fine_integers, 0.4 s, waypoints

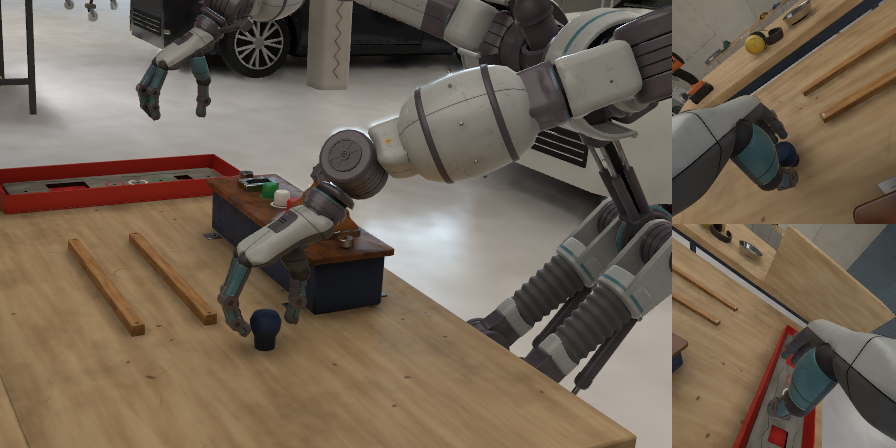R 816 -249 196, 1 0 -100, 98 19 1, 79, tips 21 8 153, 30 108 155, 5 108 155. L 796 484 49, 1 0 -100, -98 -19 -1, 60, tips 21 -18 153, 30 -98 155, 6 -98 154. Base. Camera 1107 1713 606, -30 -90 -31, -95 30 6
81560,-24927,19597,19934,24190,47,7938,2122,802,15335,3009,10778,15479,546,10784,15499,79574,48371,4851,-24158,20025,-110,6002,2106,-1753,15336,2960,-9785,15465,557,-9806,15439,0,0,0

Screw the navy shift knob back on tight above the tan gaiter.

81550,-24914,19565,19938,24192,46,7938,2112,816,15337,3003,10762,15475,546,10765,15498,79583,48399,4872,-24154,20023,-113,4772,2106,-2353,15336,2958,-9158,15467,559,-9166,15438,-2,1,0
